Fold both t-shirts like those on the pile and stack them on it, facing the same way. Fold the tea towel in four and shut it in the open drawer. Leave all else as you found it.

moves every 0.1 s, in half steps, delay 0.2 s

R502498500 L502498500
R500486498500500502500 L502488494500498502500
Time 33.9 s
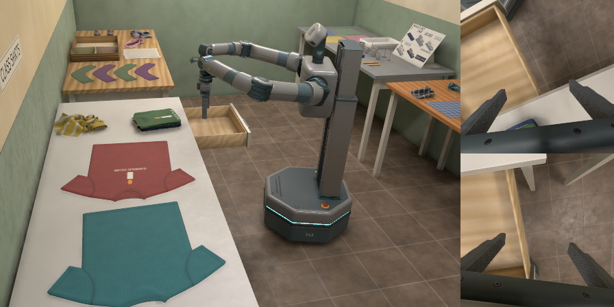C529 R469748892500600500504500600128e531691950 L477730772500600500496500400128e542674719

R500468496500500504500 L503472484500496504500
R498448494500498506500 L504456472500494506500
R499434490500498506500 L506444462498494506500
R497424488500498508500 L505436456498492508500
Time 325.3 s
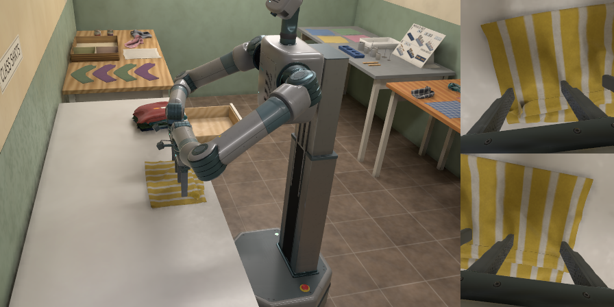C529 R450753670500600501475499597095e454682754 L461753624500600500475500597095e491671546

R536504508 L536504508
R539500510e505502510 L540498508
R539498510 L540498508
R539498510 L537498510
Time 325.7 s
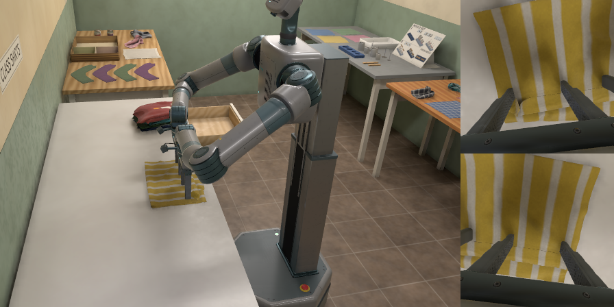C529 R454755671500600500475500597095e456685755 L465755625500600500475500597095e492674546

R540498508 L537498510
R540498508 L539498510
R538498508 L541498510
R537498510 L540500508
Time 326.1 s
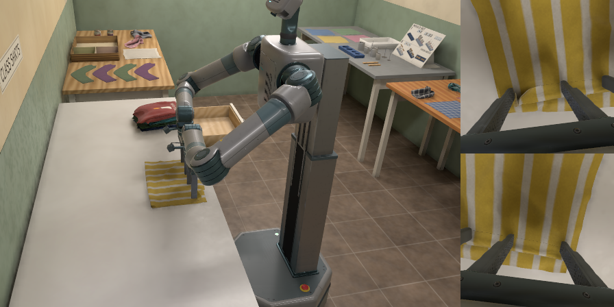C529 R460755673499600500475500597095e457685757 L472755627499600500475500597095e493676546

R539498510 L540500508
R539500510 L538498508
R540500508 L539498510
R538498508 L539498510
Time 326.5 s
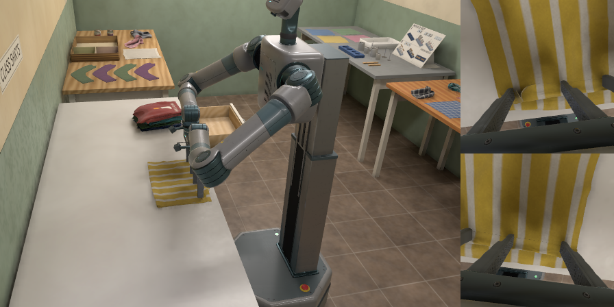C529 R466755674500600500475500597095e459687758 L478755629500600500475500597095e494677546

R540498508 L539500510
R539498510 L540500508
R539498510 L540498508
R535494510 L536494508
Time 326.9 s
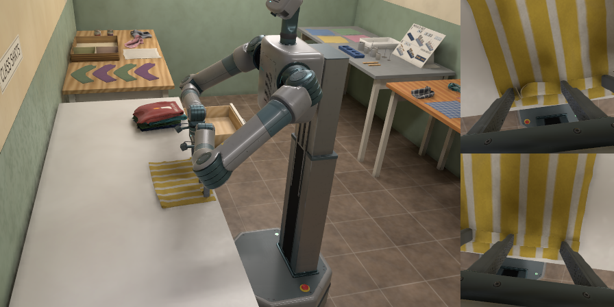C529 R472755676500600500475500597095e461689759 L484755630500600500475500597095e495679547

R528472506 L526472507
R516448503500500498490e484480497 L510448505500500498490
R504440498500500498492e477474491 L474440504500500498490
R496446494500500500492e477474489 L440446505500500500493
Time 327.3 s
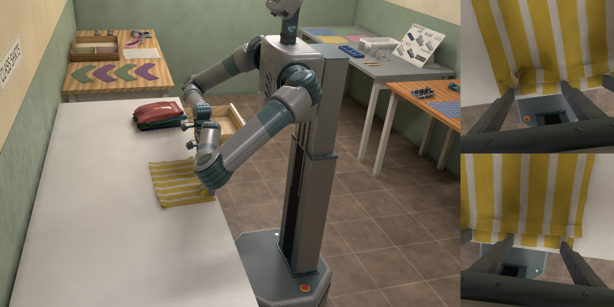C529 R478753677499600500475500597095e462690760 L489753632500600500475500597095e496681547

R494456492e479480487 L416456505
R493458490500500500492 L405458507500500500492
R493460490 L403458506
R495460490500500500492 L403458506500500500492
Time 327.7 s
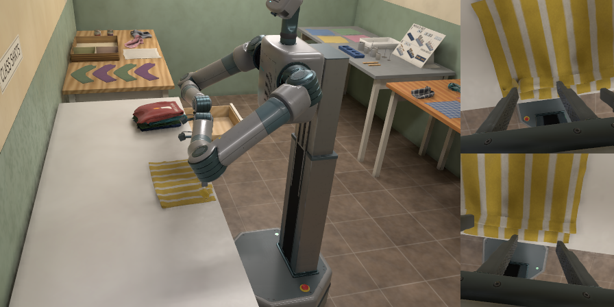C529 R477744676500600500475500597070e459686758 L480745632500600500475500597070e491674548

R493460490 L401458506
R495460490500500500492e475470485 L403460506500500502492
R492460492e473462486 L401460506
R492460492500500500492e469454486 L403460506500500502492
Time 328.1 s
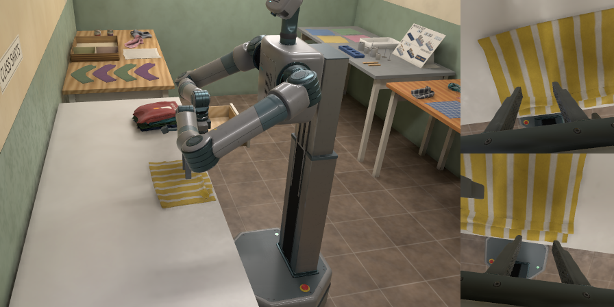C529 R476738675500600500475500597054e456684756 L463738633501600500475500597054e485667551

R494460492e471454486 L403460506
R495460490500500500492e471452486 L403458506500500500492
R495460490e475458487 L403460506
R495462490 L407460507
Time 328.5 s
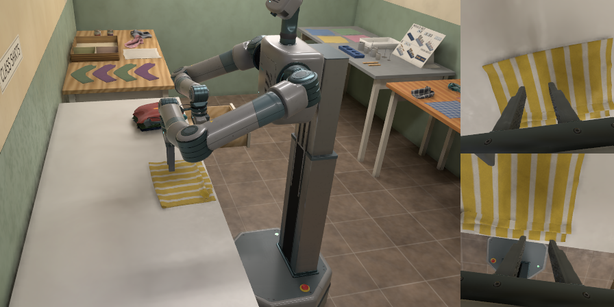C529 R474732673500600500475500597038e451677754 L446732635501600500475500597038e480661556

R496472494 L436472504
hold
hold
hold
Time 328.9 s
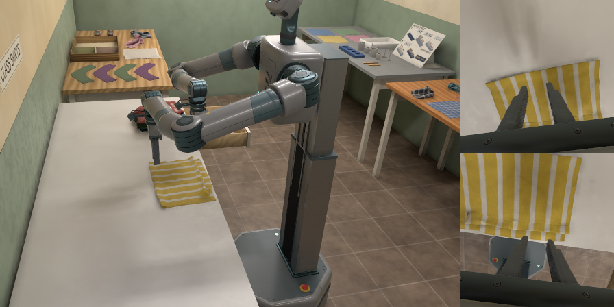C529 R473726672500600500475500597038e447671751 L433726636501600500475501597038e475656562

hold
hold
R501510488500500500510 L504512502500500502510
R499522478500500500526 L506526504500498502526
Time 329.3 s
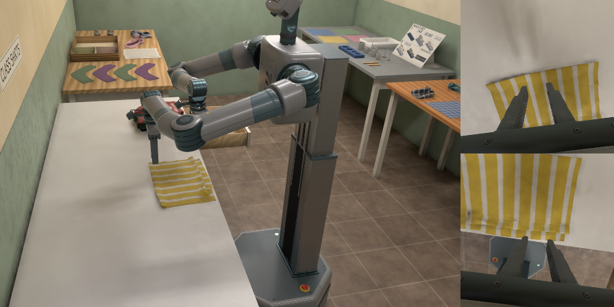C529 R473726672500600500475500597038e447671751 L432726636501600500475500597038e475655563

R496536466 L510542505
R494544458500498500519 L512552505502498500519
R493552450 L514560507502498500500
R493556446500498500519 L514566509502496500518
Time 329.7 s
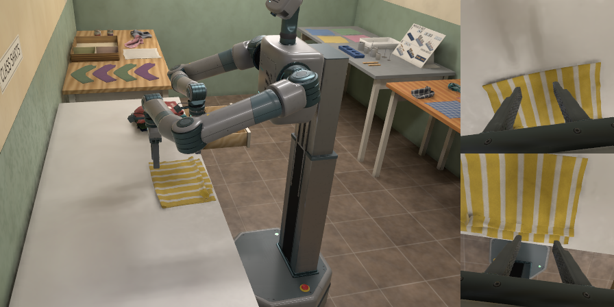C529 R472730668500600500475500597079e447673749 L433730636500600500474500597079e476657563

R493560444500498500500 L513568511500496502500
R491560443500496502515 L515570511500496502516
R493558446 L513568511
R493552450500498502511 L514564509500496500511
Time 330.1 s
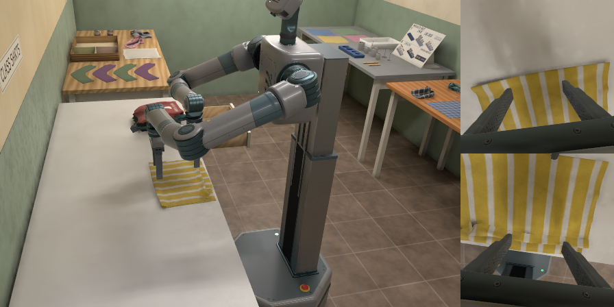C529 R471740659501600500474500597116e448678741 L434742638500600500472500596115e477664565

R495546456500498500500 L512554507
R496538464 L512544505
R497524476 L508528502500498502500
hold
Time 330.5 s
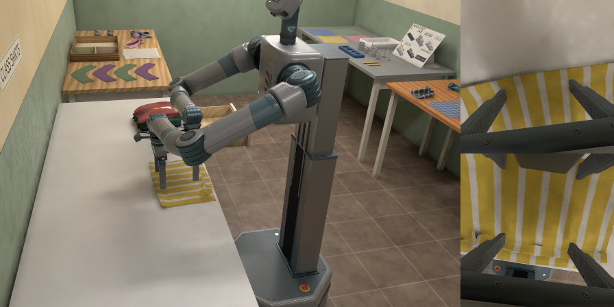C529 R469749651500600501472499596128e449684733 L436752639500600500471500596128e479671567

hold
hold
hold
L500498500
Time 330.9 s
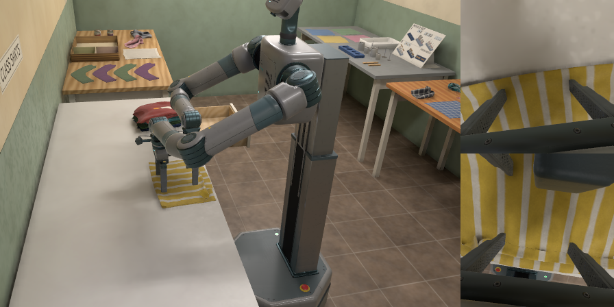C529 R469751649500600501472500596128e450685731 L437755640499600500470500595128e480673567

L500500500
L500502500
L502504500
L502504500
L502504500
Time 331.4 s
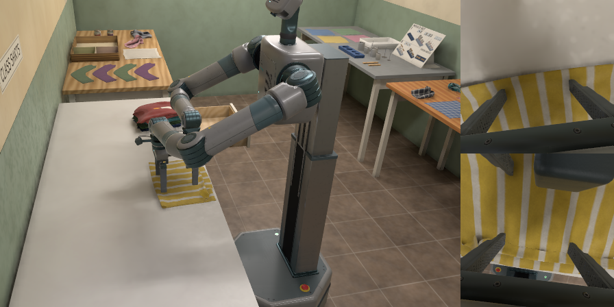C529 R469751649500600501472500596128e450685731 L437755640499600500470500595128e480673567

L502504500
L502504500
L502504500
hold
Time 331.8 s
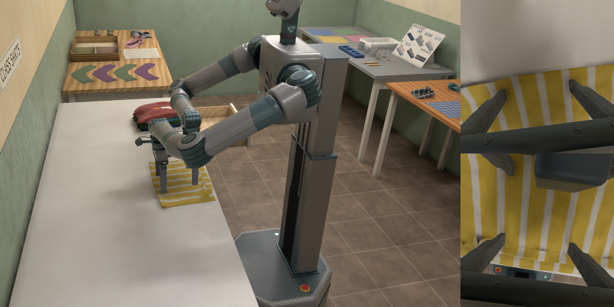C529 R469751649500600501472500596128e450685731 L437756640499600500470500595128e480673568

hold
R502508500
R502516500
R504524500498500502500
R504524500
